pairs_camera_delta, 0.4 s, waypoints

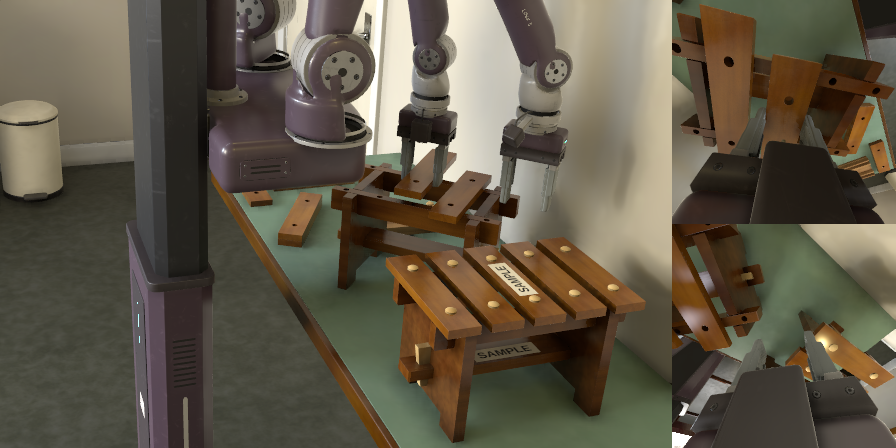R 311 -43 1533, -5 90 43, 91 22 -35, 56. L 156 -89 1694, -6 90 43, -92 -22 33, 49. Base. Camera 842, 5 -91 -42

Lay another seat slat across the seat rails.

R: position x=+0 y=+0 z=+0 rotation rx=-0.1 ry=+0.0 rz=+0.0 | L: position x=+0 y=+12 z=-20 rotation rx=-0.5 ry=+1.4 rz=+0.5 grip=-10 | base forward=+0 left=+0 turn_left=+0.0
